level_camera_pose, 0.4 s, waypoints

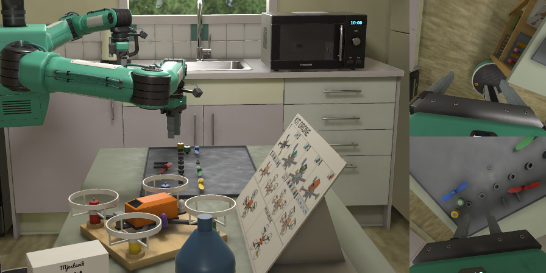R -104 466 1922, -1 100 -1, -34 -1 -94, 39. L -318 317 2283, 0 100 0, 25 0 -97, 110. Base. Camera 1341, 0 24 97, 100 1 0
R474617731499600499466499406039 L421579821500600500525500403110 B500500500

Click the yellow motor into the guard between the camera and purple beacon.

R478622749500600500466499406039
